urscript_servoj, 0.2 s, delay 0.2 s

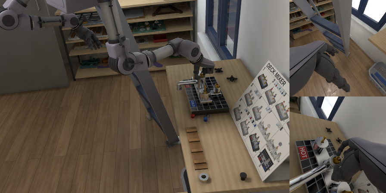R joints -6 8 95 10 -52 -3, 450 -310 124, 0 0 -100, 100 6 0, 18, tips 16 24 108, 23 69 110, 5 45 65, -12 42 58, -27 39 53. L joints -61 5 139 3 -49 58, 158 250 219, 9 -53 -84, -70 -63 33, 96, tips 15 12 123, 26 -105 124, 5 -106 125, -16 -106 122, -40 -102 103. Torso joints 734. Base. Camera -456 -1182 867, 44 70 -56, 80 -59 -10
servoj([-0.0992, 0.1314, 1.6620, 0.1667, -0.9129, -0.0609]) # right
rq_move(206) # right
set_thumb([0.016, 0.024, 0.108]) # right
set_index([0.023, 0.069, 0.110]) # right
set_middle([0.005, 0.045, 0.065]) # right
set_ring([-0.012, 0.042, 0.058]) # right
set_little([-0.027, 0.039, 0.053]) # right
servoj([-1.0567, 0.0832, 2.4335, 0.0594, -0.8553, 1.0175]) # left
rq_move(0) # left
set_thumb([0.015, 0.012, 0.123]) # left
set_index([0.026, -0.105, 0.124]) # left
set_middle([0.005, -0.106, 0.125]) # left
set_ring([-0.016, -0.106, 0.122]) # left
set_little([-0.040, -0.102, 0.103]) # left
set_torso([0.734])
set_base([0.000, 0.000, 0.0000])

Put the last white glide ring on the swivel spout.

servoj([-0.0988, 0.1310, 1.6586, 0.1667, -0.9100, -0.0615]) # right
rq_move(203) # right
set_thumb([0.016, 0.023, 0.108]) # right
set_index([0.023, 0.070, 0.110]) # right
set_ring([-0.011, 0.041, 0.058]) # right
set_little([-0.027, 0.038, 0.053]) # right
set_base([0.000, 0.000, 0.0003])
